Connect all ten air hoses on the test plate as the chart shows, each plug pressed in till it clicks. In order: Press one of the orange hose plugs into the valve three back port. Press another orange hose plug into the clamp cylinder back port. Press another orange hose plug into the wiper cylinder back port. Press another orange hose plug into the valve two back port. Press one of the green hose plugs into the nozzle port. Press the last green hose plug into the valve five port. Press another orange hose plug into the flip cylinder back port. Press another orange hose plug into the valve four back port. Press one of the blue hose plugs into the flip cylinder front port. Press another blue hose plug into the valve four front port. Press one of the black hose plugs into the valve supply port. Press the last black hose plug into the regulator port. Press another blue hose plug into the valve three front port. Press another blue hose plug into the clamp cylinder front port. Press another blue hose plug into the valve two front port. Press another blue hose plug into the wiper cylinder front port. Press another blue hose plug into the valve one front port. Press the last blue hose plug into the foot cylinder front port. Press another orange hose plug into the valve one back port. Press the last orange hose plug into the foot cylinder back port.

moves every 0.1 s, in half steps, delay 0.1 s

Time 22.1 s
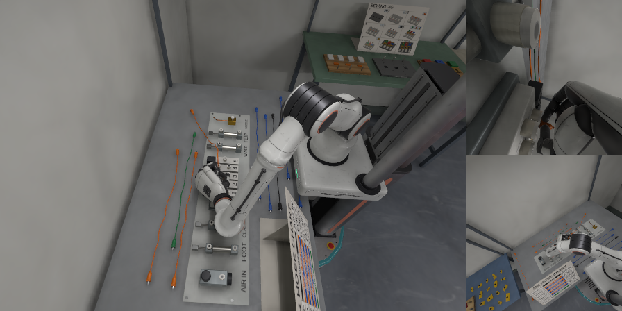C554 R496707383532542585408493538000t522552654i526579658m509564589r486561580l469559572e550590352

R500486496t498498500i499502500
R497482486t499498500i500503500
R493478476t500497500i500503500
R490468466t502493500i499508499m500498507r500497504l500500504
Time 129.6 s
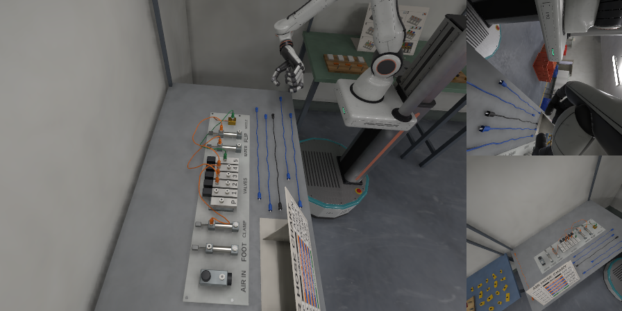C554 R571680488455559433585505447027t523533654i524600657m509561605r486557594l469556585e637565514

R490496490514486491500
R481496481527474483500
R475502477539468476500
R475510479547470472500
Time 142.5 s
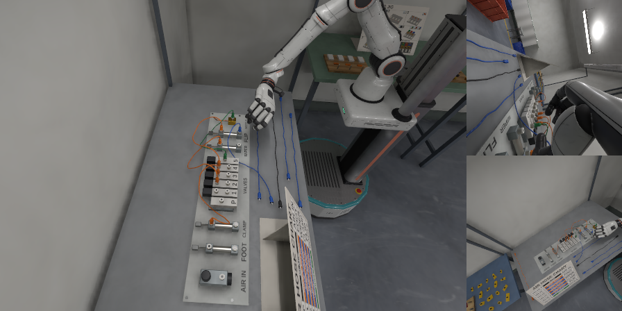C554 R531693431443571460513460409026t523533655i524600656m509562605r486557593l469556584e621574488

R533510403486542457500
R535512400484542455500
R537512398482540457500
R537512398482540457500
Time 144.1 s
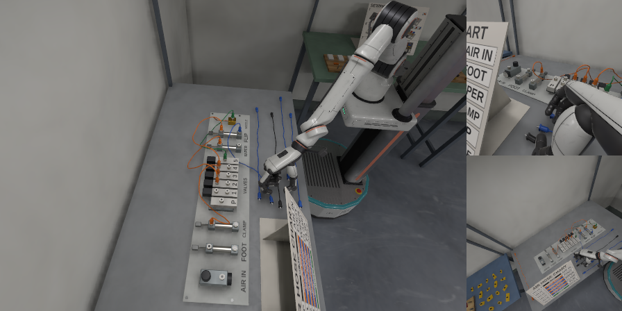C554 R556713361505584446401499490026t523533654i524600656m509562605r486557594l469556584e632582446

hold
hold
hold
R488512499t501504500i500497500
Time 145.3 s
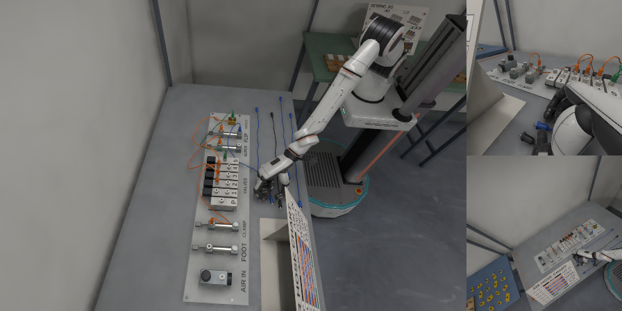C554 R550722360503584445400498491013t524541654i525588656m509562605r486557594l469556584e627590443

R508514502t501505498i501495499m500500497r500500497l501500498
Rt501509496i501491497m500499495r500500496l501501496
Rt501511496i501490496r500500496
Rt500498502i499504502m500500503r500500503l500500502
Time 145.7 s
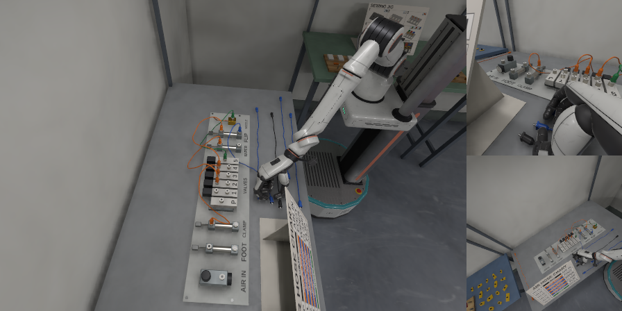C554 R550723360502584445400497491003t525548652i526583653m509562601r486557590l470557581e627590443

Rt499498503i499502504l500499504
Rt500496503i499504504
R506514502t500502500i500498501m500500498r500501498l501500499
Rt500505498i500496499m500500496r500500496l501500496
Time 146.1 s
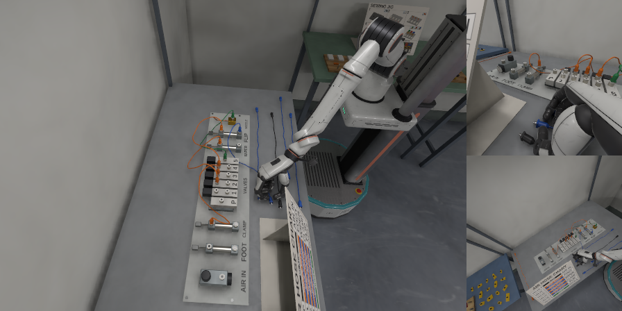C554 R550722360502584445400497491004t525548654i526583655m509562605r486557594l470556585e627590443

Rt500505498i500496499m500500495r500500496
R508514502t500504499i500497500m500500496r500500496l500500496
Rt501504499i500497500m500500496r500501496l500501497
Rt501505498i500497500m500500496
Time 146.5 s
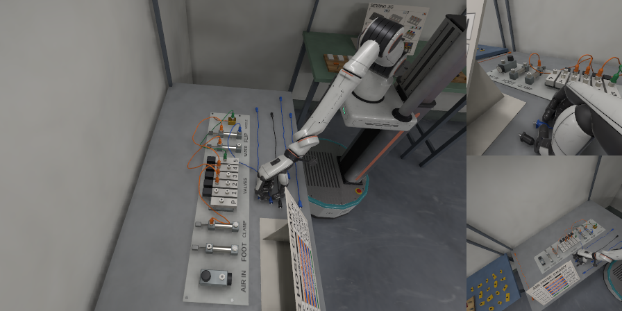C554 R550722360502584445400497491000t525551653i527579653m509562599r486557589l470556580e627590443

Rt501507498i500496500r500501497l500501498
Rt501507497i500495499m500501498r500501498
Rt501508497m500501498r499501498l500501498
Rt501509496i501494499r499501498
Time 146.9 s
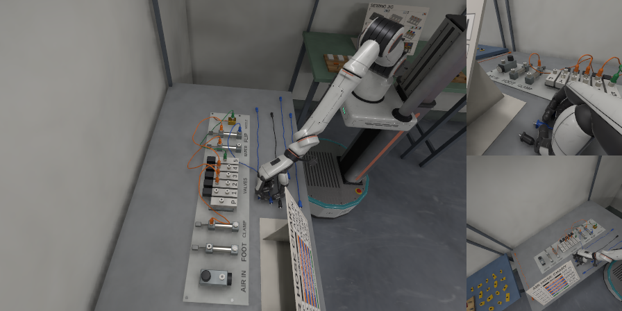C554 R550722360502584445400497491000t524551654i526579654m509563596r486558585l469557577e627590443

Rm500500498
Rt502510495i501493498r500501498l501500499
hold
hold
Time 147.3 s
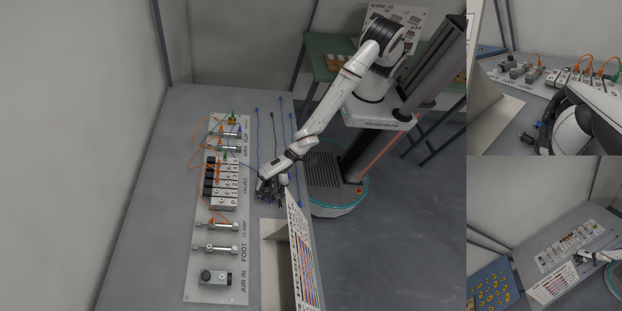C554 R550722360503584445400497491000t524550654i527578653m509563594r486559583l469558576e627590443

R508512504i501495499m500500499l500500499
R508510504502500496500t500504498i500498499
R506508504506500498500t500499500i500501500m500500501l500500501
R506508502512500499500t500498500m500500501l500500501
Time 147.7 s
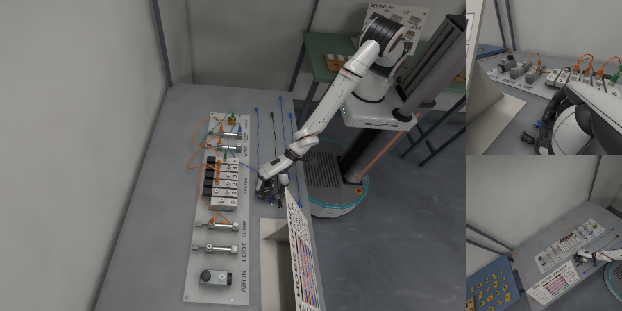C554 R551723360504584446400498491000t524550654i527577652m509563593r486559583l469558575e627590443

R506506502516500499500t500498500i500503501r500500501
R506506502516500501500t500497500i499504502
R506504500516500501500t500497500i499505502
R506506500512500499500i499505502
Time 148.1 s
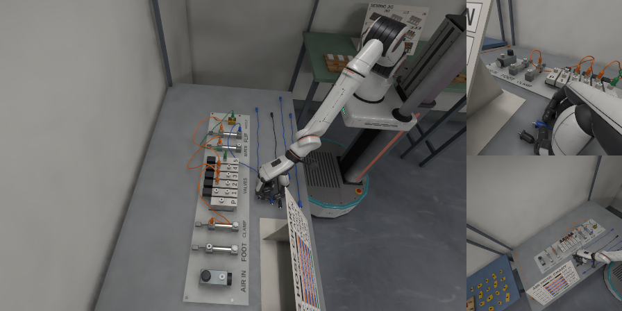C554 R551723360502590456400498491002t524548654i527579653m509563594r486559583l469558576e629589442

R504510502i499505501
Ri499504501
hold
Ri499503502
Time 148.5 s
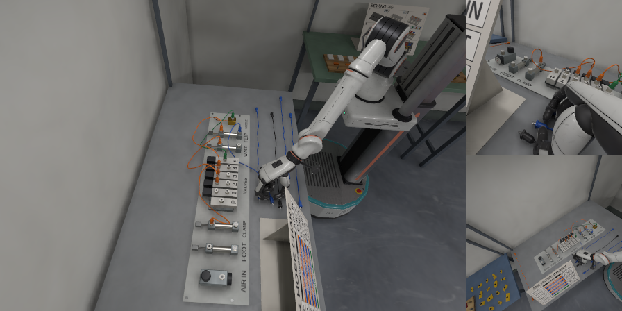C554 R551723360502591459400498491006t524546654i527582653m509563594r486559583l469558576e630589441

hold
hold
Rt500504500i498505504m499499512r500498510l501497509
Rt500506500i499501504
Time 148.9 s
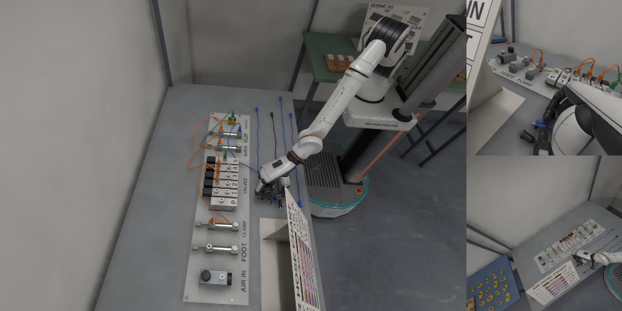C554 R551723360502591459400498491006t524546654i526583653m509563594r486559584l469558576e630589441

R506512504t500506500i499500503l501498507
Rt500504500i500498502
Rt500503500i500497501
Rt500503500i500497501
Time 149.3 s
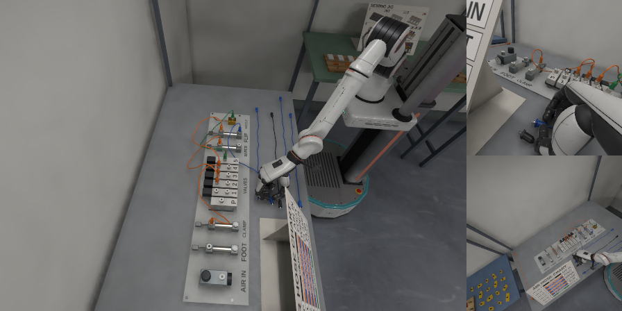C554 R550723360501591459400497491000t524552654i526582656m508561605r486557593l469555585e630589441

Rt500501499i499500500
Rt501507496i500495497m500500497r500500497l501501497
Rt502513493i502490494m500500495r500500496l501501496
Rt502515492i502489494r500500496
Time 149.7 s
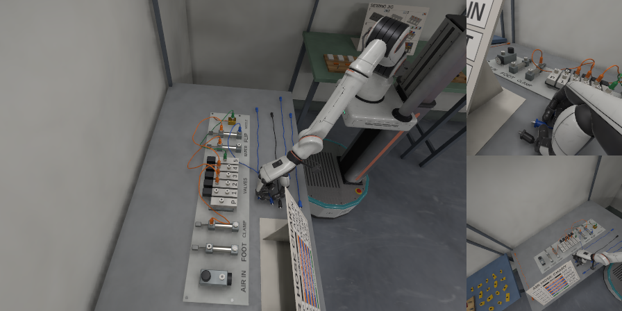C554 R551723360501591459400497491000t524551655i526580655m509562604r486558592l470556583e630589441

Rt502516492i502489495m500500495r500500496l501501496
Rt502517491m500500496r500500496
Rm500500496r500501496l501501497
Rm500500496r500501496l500501497
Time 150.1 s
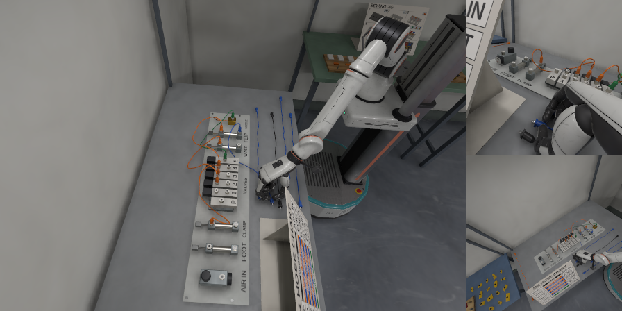C554 R551723360501591459400497491000t525551656i527579654m509562598r486558587l470557578e630589441

Rm500500496r500501496l500501497
Ri501490496m500500496r500501496l500501497
Rm500500496r499501496l500501497
hold
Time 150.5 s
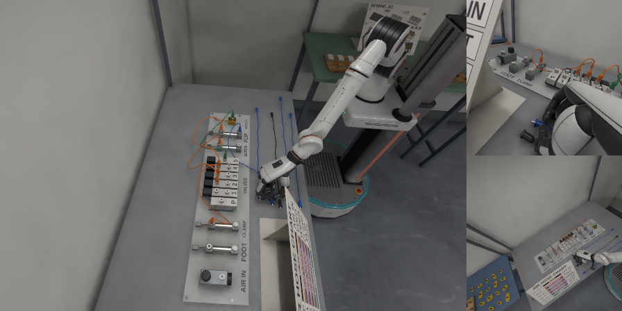C554 R551723360501591459400497491000t525551656i526579654m509562593r486559582l470558574e630589441

Rt502518490m500501497r499502498l500501498
R504512504
R500504500i502491497m500502499r500502499
R496496496
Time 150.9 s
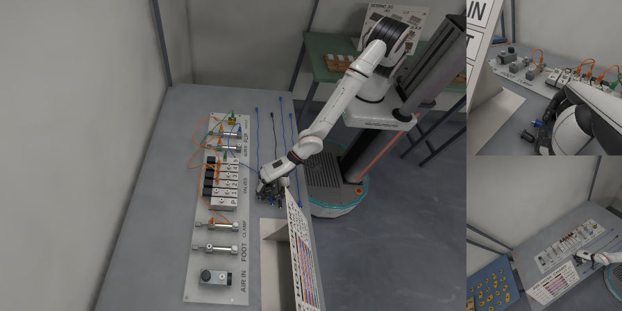C554 R551723360502591459400498491000t524551656i526579655m509563589r486561579l469559572e630589441

R485494483
R473496473t502515491
R473498473t501509495i500492496m500500499
R481498479t501509495i500491495
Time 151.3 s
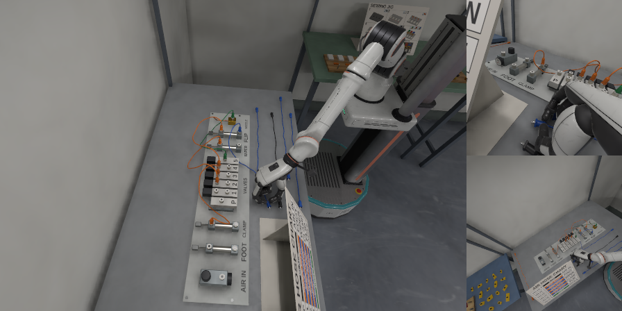C554 R546723355503591460400500491000t524554654i526582658m509564589r486561579l469559572e628593440

R491496488t501510495i501489494
Rt501507496i501492495
Rt501506497i501493496
hold
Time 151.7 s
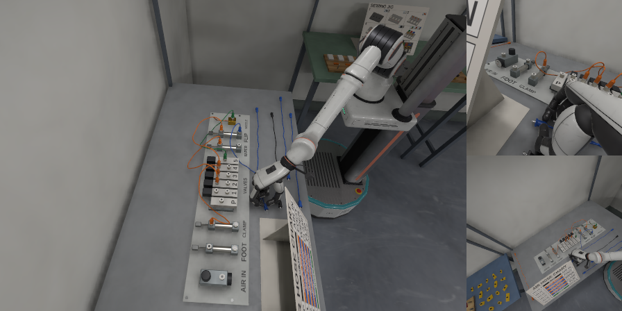C554 R544722353503591459400500491000t524553654i525582658m509564588r486561579l469559572e627594439

Rt501506497
Rt501504498i501496497
Rt500501500i500499500
R502496502t500499500i500501500
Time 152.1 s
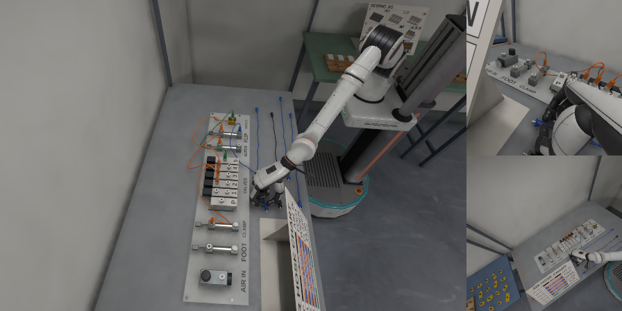C554 R544722353503591459400499491000t524553654i525582657m509564588r486561579l469559572e627594439

Rt500498500i500502500
Rt500497500i500503500
Rt500495500i499505500m500499504r500499502l500499502
Rt500490500i499509499m500499508r500495505l501496504
